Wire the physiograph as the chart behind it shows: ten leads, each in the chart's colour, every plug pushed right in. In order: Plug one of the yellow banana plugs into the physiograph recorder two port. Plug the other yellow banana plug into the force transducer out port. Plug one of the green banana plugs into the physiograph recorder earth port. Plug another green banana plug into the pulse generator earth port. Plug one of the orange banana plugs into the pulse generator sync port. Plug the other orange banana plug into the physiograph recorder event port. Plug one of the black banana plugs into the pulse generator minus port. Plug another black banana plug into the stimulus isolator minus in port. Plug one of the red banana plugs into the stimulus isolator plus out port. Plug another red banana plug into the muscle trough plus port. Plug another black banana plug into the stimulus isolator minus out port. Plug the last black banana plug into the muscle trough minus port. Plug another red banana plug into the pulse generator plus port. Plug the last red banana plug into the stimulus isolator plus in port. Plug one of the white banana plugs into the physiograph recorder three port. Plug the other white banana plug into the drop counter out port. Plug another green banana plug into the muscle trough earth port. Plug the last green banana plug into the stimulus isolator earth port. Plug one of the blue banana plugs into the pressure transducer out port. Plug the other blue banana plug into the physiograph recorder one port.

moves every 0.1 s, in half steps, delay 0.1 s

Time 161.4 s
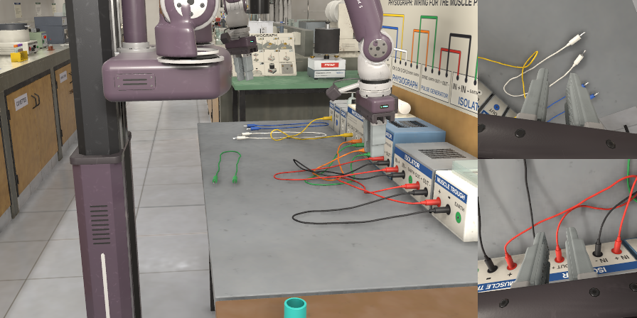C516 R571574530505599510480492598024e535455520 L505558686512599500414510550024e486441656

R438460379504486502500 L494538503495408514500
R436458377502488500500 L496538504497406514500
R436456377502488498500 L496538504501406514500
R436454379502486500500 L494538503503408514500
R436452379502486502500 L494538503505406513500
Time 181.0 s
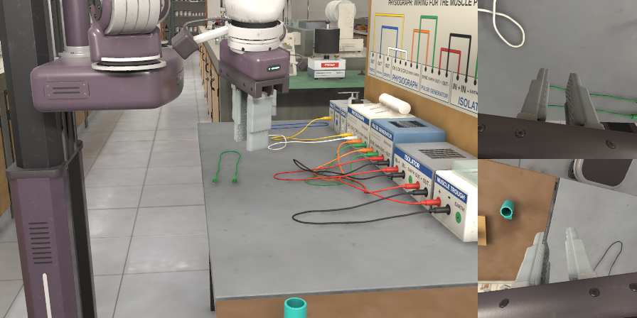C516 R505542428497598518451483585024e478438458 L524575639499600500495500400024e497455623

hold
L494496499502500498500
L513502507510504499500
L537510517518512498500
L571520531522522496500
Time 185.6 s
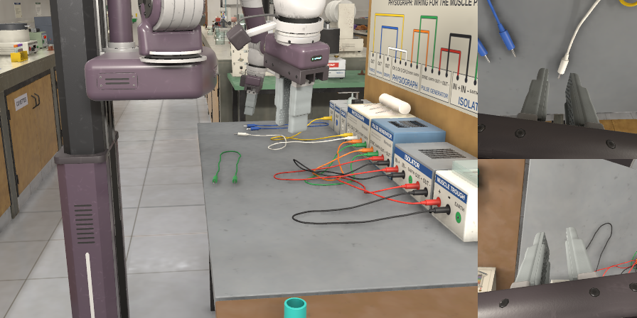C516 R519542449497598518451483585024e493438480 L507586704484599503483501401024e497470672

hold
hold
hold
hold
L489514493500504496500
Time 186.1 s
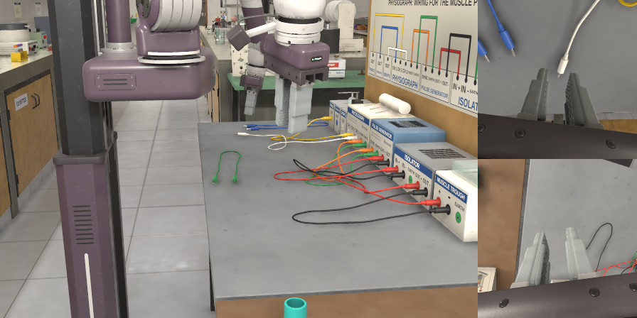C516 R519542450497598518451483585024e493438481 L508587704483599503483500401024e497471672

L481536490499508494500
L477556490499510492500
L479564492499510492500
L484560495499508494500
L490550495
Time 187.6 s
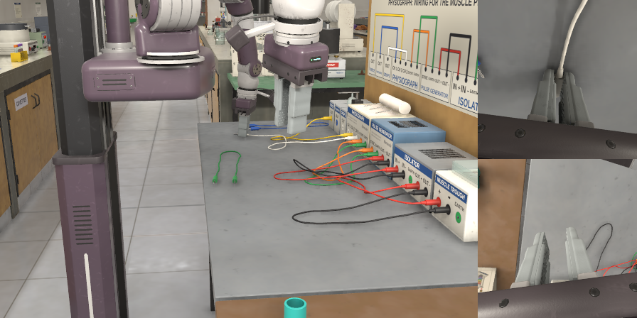C516 R519542450497598518451483585024e493438481 L503605702490599503475500403011e495484676

L513458495500514500500
L523440494500532500500
L533426491500560500500
L543422488500584502500
L560428485500596502500
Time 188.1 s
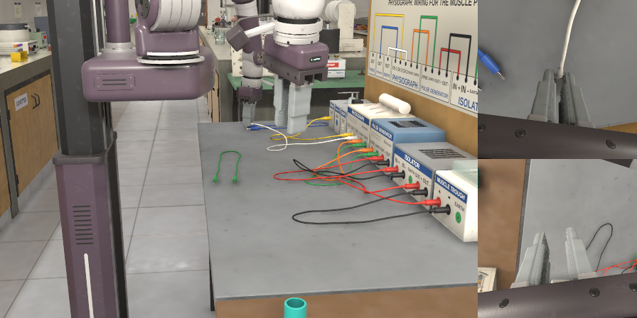C516 R519542450497598518451483585024e493438481 L509592701492599507445501416011e498470670

L572442483498598502500
L580458481498598502500
L586470480498598500500
L590482478498598500500
L592494478500600500500
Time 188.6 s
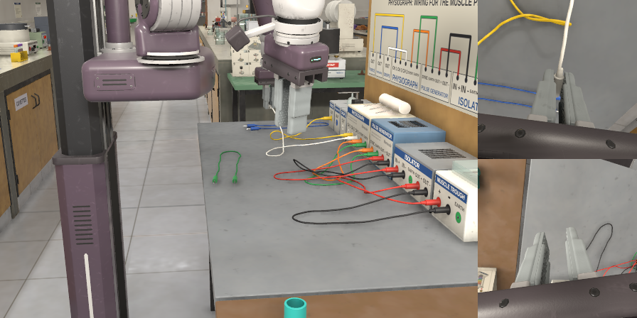C516 R519542450497598518451483585024e493438481 L529579696498599511401499490011e507463662

L592506478500600498500
L592516478500598498500
L590522478500600500500
L586528480500598500500
L586536486498598498500
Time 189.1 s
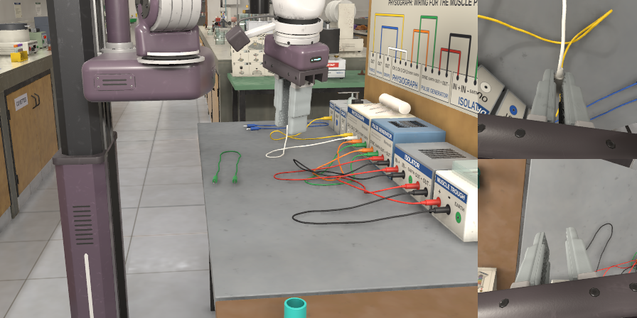C516 R519542450497598518451483585024e493438481 L553583690507599508431499573011e517473658

L579544491498594498500
L565546496500574498500
L548542500500548498500
L530530503500522496500
L518518502
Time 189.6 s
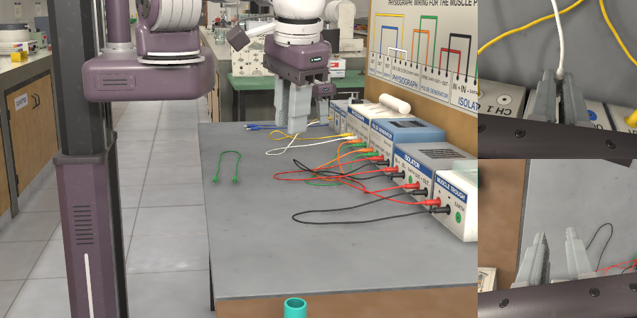C516 R519542450497598518451483585024e493438481 L571594688510600501489500599011e523492658

L508506501
L502500500500500500500
L498500500
hold
hold
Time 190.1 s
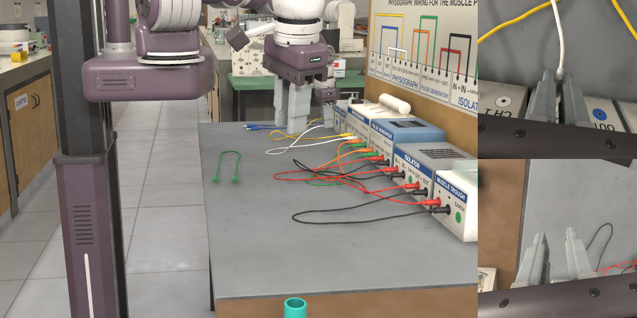C516 R519542450497598518451483585024e493438481 L572596689511599501490500599011e523494657

hold
L508504501
L516508501
L516506501502500500500
L512502501
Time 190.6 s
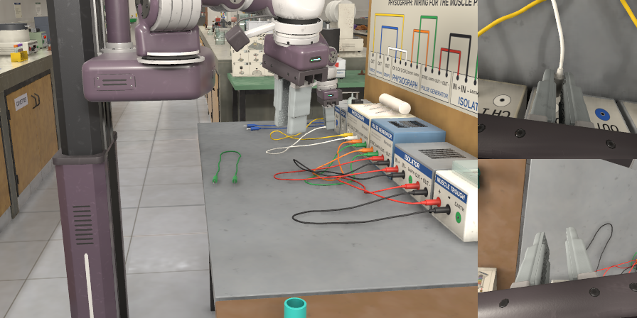C516 R519542450497598518451483585024e493438481 L575597689510599502490500599011e524498657

L510498501500500500500
L508498501
L512498501
L516500501
L520498502
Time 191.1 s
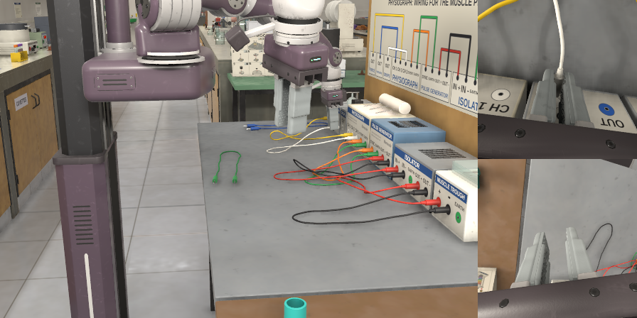C516 R519542450497598518451483585024e493438481 L578597689510600501490500599011e524503656

L520496502502500496500
L520496502
L520496502
L520496502
L518496502
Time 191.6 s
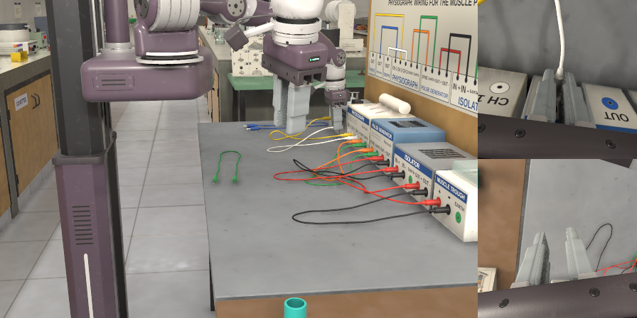C516 R519542450497598518451483585024e493438481 L581597689509600501490500599011e525508655

hold
L512496501501500494500
L506496501
L500496500500500496500
L498496500
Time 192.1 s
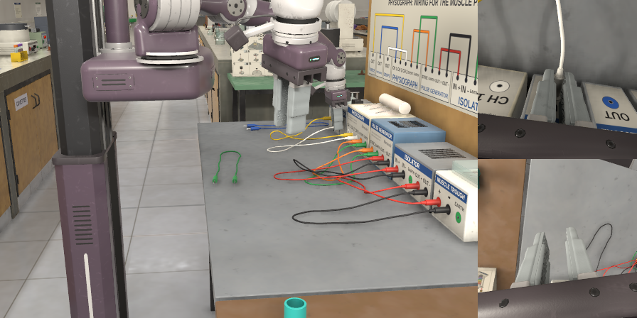C516 R519542450497598518451483585024e493438480 L581597689511599502489499599011e525506655

hold
hold
hold
L500496498500500500512
hold
hold
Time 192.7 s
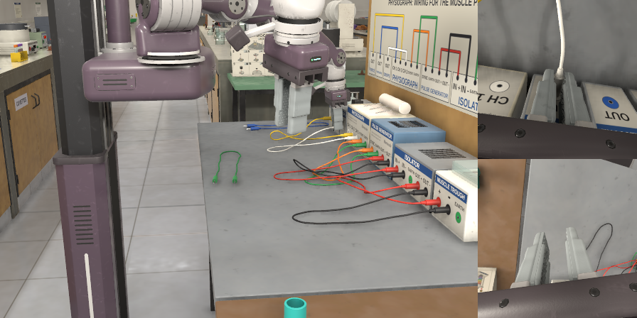C516 R519542450497598518451483585024e493438481 L581597689511599502489500599023e525506655

L496498500
R499500508498504500500 L494492499498502500500
R500504520496508500500 L492478499496500500500
R504510543494518499500 L482458500494500499500
R508516569494532499500 L462436498494500501500
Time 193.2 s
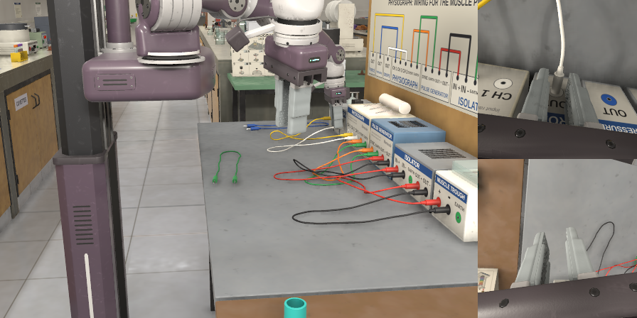C516 R520544454498599516457485589024e492437484 L579593689511599499490502599023e524499656

R522522588494540499500 L432424496494502501500
R543528600494542499500 L400426493494504501500
R556530606494540499500 L383436489492510503500
R560528608494542501500 L375442488492518503500
R556528612494542501500 L372442490492522503500
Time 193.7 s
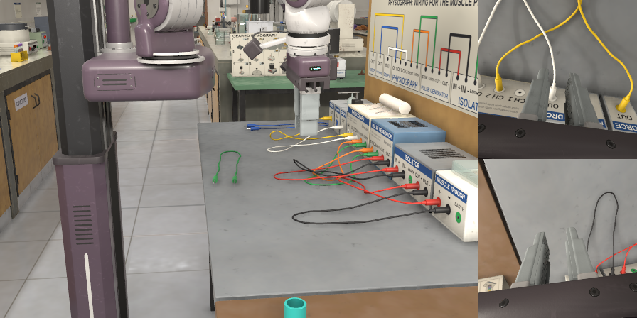C516 R532551481502600508493492599024e499436497 L554575688511599494497507600023e513468660

R545526617496542500500 L374438490494522503500
R535526622496542502500 L376434490493522505500
R525524623496542504500 L379432489493522505500
R516524626496540504500 L381428489491522505500
R508526625496542504500 L382426491491522505500
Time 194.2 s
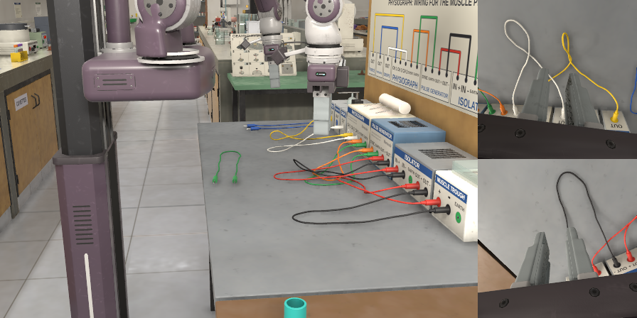C516 R542558512501600501531499595024e509439514 L523558685507599487516512598023e494447659

R498528628498542504500 L384426491493522505500
R490528628498542504500 L392432490493522507500
R481528619498542502500 L415444490493518505500
R474528608500542502500 L442462495496514504500
R472524588502536502500 L466478497
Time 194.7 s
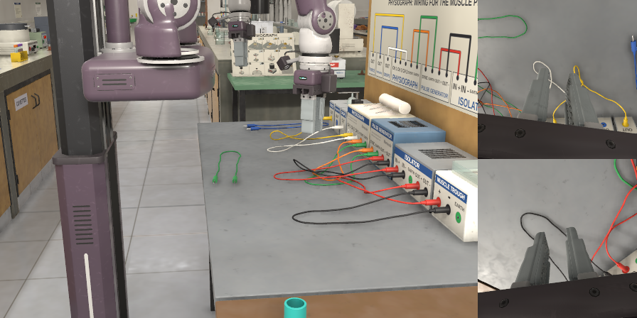C516 R539566545498600497565504576024e513445536 L499543684502598482532516593023e479434653

R479516558502524500500 L484490497500504504500
R487510531502514500500
R495504512
R498500502
hold
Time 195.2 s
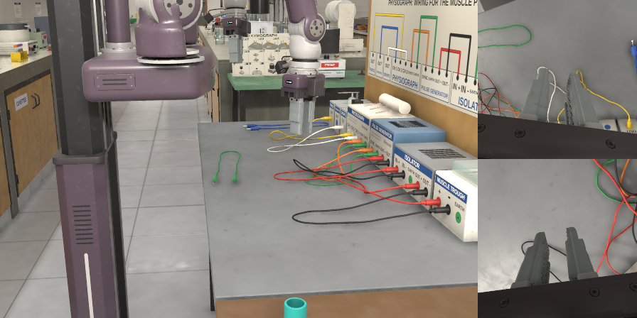C516 R536568553497600497573504568024e513447542 L498542683500598482533517593023e478434653

hold
R493502509500506500500
R486508525500514500500
R473518550500524500500
R463526573498534500500
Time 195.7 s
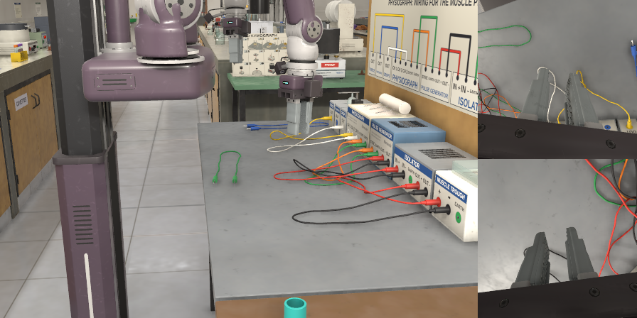C516 R533571559497600497580504560024e512449546 L498542684500598482533517593023e478434653

R453532594498540500500
R448536608500540498500
R453538616505540494500
R459538613507540493500
R454536604507542495500
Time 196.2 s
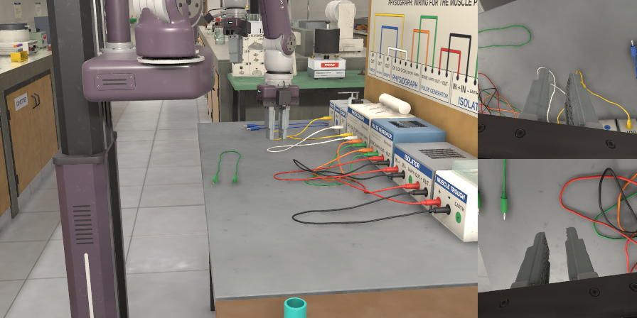C516 R522581587499600498596502528024e505460566 L498542684500598482533517593023e478434653

R447530590504540496500
R456522566504530498500
R472512540504518500500
R486504519502510500500
R496500504
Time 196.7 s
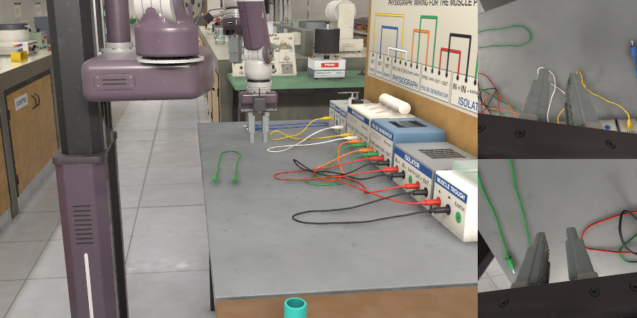C516 R513586603500600499600500504024e498466575 L497542684500598482533517593023e478434653

hold
hold
hold
B494493500
B484481500
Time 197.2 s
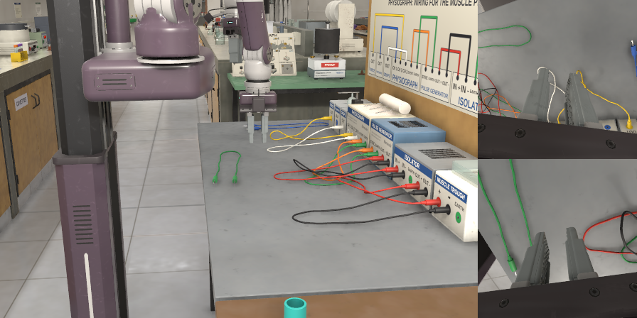C516 R513586603500600499600500504024e497466574 L497542683500598481533518593023e477434652

B475469499
B470463499
B469463500
B474469500
B483480500
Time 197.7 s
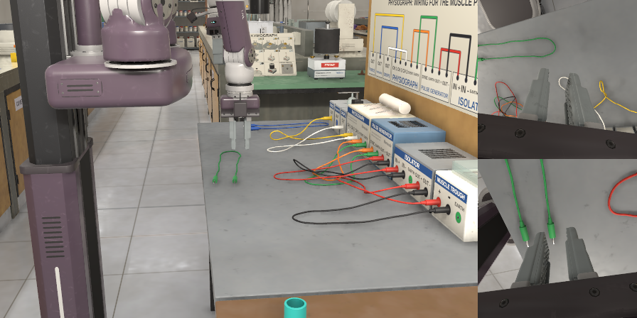C516 R499586582501600500600499504024e485466556 L483541663501598482533517593023e465434633

hold
hold
hold
hold
hold
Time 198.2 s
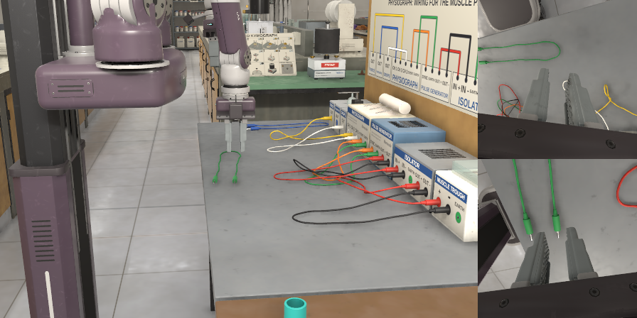C516 R499586582500600500600500504024e483466554 L484543663500598481533518593023e463434631

R495516491496504500500
R497538494490506499500 L498498498
R498556496488506499500
R498564498490506499500
R496562496492506499500
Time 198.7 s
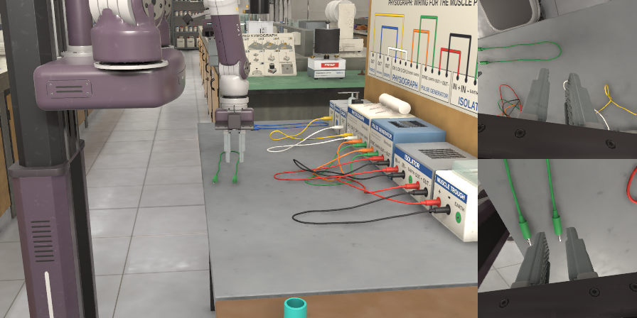C516 R498597581500600492600500499024e484477559 L483542663500598481533517593023e463434631

R497550494496504500500
R498532496
R498518498
R500508500
R498504498500500500476
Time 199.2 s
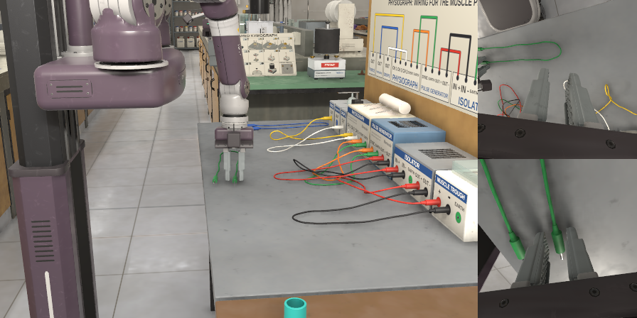C516 R498605581500599490600500498024e484485560 L483542662500598482533517593023e463434631

R498500498
hold
hold
R500496498
R503486494
R507470487500498500500
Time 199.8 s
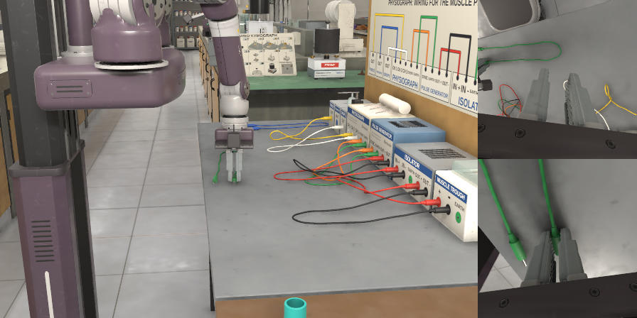C516 R498605580500599490600500498011e485484560 L483542662500598481533517593023e463434631

R514444475500492500500
R524420462500482500500
R535406447500464500500
R548400432498448500500
R560414415498442500500
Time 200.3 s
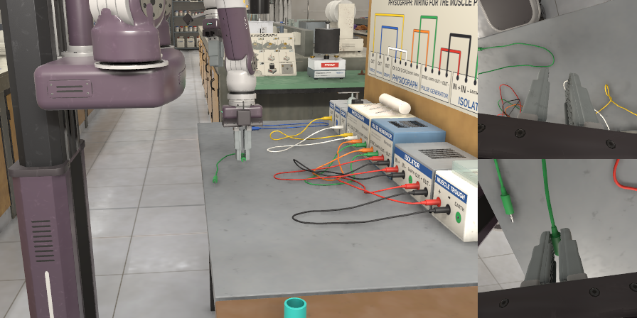C516 R506584569503600492597499522011e488464550 L483542662500598481533517593023e463434631

R567432402498440500500
R574452394496440500500
R578466391496440502500
R578482391496442504500
R579492389497440506500
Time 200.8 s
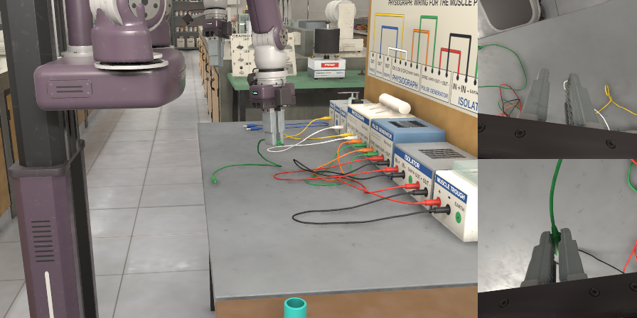C516 R525573542505600493572501569011e499452530 L483542662500598481533517593023e463434632

R579506387497440506500
R579516389500440504500
R579524389502440502500
R578528391504442498500
R574530398504442496500
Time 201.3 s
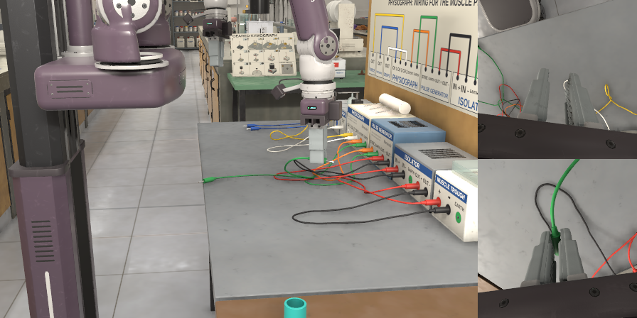C516 R546577513504600497525501597011e515456509 L483542662500598481533517593023e463434632

R565526410503444492500
R547520430501456490500
R528512456501472490500
R512504479501486494500
R505500490
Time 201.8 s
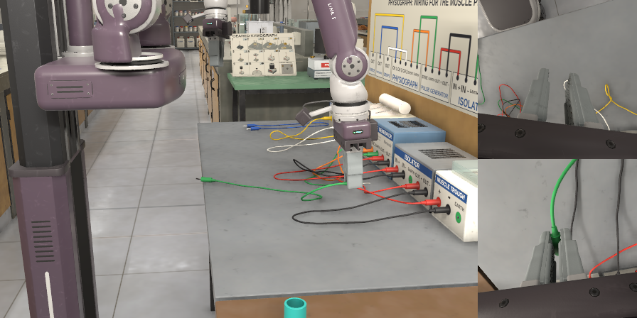C516 R556582498510599502492499600011e520462497 L483542662500598482533517593023e463434632

hold
hold
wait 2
R498498500
R498498502
hold
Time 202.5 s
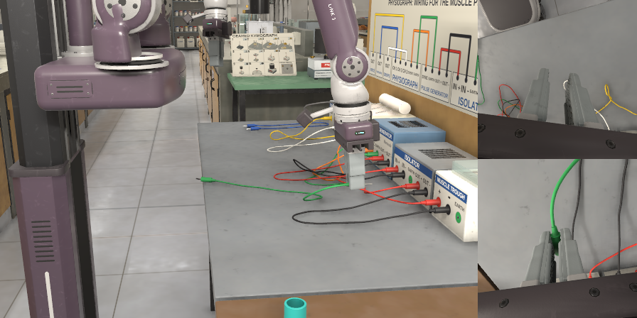C516 R557582498510599501492499600011e521462497 L483542662500598482533517593023e463434632

hold
hold
B504498500
B514491501
R500502496500498500500 B526482502
B535476502
